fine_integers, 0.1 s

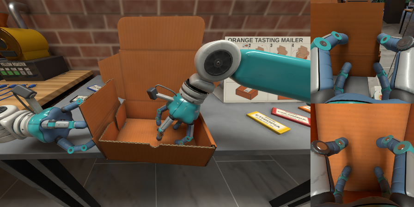R 381 -39 805, 2 34 -94, 70 -68 -23, 66, tips 0 -39 123, 38 0 123, 0 41 123, -38 0 123. L 344 148 869, -2 -100 0, -71 1 70, 65, tips 0 40 123, 39 0 123, 0 -38 123, -39 0 123. Base. Head 0 33. Camera 165 0 1045, 84 0 -54, 0 -100 0
38094,-3856,80522,-26109,-10622,-2108,6640,0,-3874,12342,3849,0,12324,0,4105,12331,-3808,0,12339,34377,14812,86885,14757,-6329,6043,6499,0,3990,12295,3879,0,12330,0,-3849,12313,-3888,0,12316,0,0,0,11,5743

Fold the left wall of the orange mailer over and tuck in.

37831,-4000,79583,-26049,-10561,-1975,6703,0,-3894,12345,3800,0,12314,0,4106,12431,-5530,0,12437,34550,14827,86811,14803,-6251,6071,6173,0,3595,12293,3864,0,12337,0,-3882,12318,-3826,0,12337,14,-2,0,-15,5742
